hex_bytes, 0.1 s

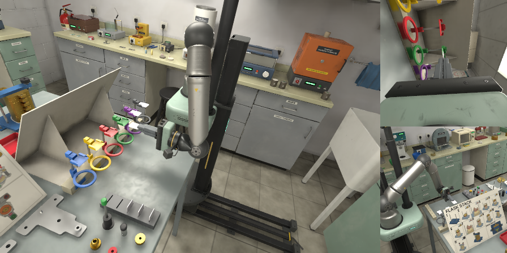R -117 457 590, -95 -2 31, 2 -100 -1, 1. Base. Camera 591, 8 58 81, 99 -14 0

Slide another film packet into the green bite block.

7F8808808800800800FFF800800800
